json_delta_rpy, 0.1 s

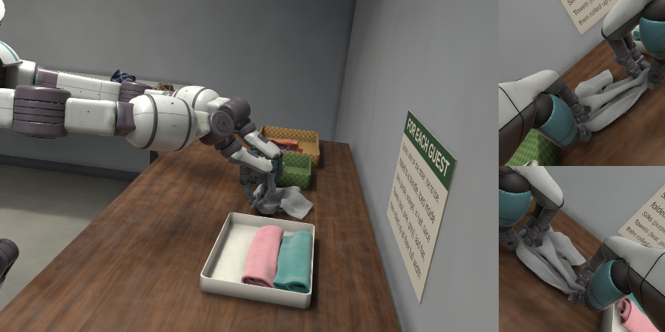R 1049 34 854, 11 -1 -99, 98 14 11, 3, tips 21 42 155, 30 66 155, 5 65 156. L 1059 187 851, 10 0 -100, -97 20 -10, 6, tips 22 -39 154, 29 -67 155, 6 -65 155. Base. Camera 1151 -1237 1402, -10 94 -33, 99 14 9

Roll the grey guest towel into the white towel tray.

{"right": {"position": {"x": -0.5, "y": -0.4, "z": 8.7}, "rotation": {"roll": -0.3, "pitch": -0.6, "yaw": 0.0}, "grip": 0.00}, "left": {"position": {"x": -1.0, "y": 0.8, "z": 8.6}, "rotation": {"roll": 0.0, "pitch": -0.3, "yaw": 0.0}, "grip": 0.00}}
